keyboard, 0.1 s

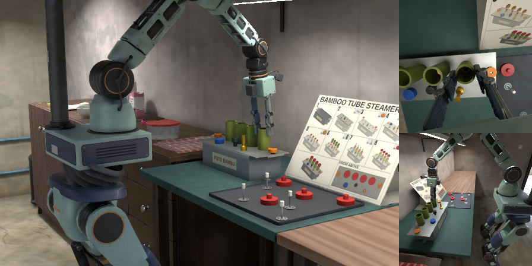R 216 339 1998, 11 99 10, 65 0 -76, 42. Base. Camera 1283, 0 17 98, 100 1 0

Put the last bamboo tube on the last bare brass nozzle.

> z11
